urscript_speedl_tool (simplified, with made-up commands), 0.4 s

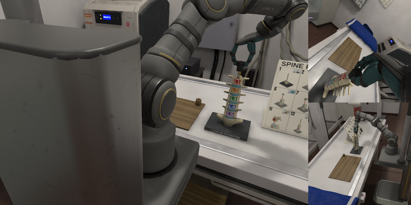R 316 223 731, 0 100 0, -77 0 64, 24, tips 12 19 104, 21 55 105, 5 57 106. Base. Camera 515, 0 47 88, 100 -1 0

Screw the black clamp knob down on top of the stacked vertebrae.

speedl(in_tool([0.004, -0.001, 0.013, 0.00, 0.00, 0.00]), a=5)
rq_move(226)
set_thumb([0.000, 0.000, 0.000])
set_index([0.000, 0.000, 0.000])
set_middle([0.000, 0.000, 0.000])
set_base([0.000, 0.000, 0.000])
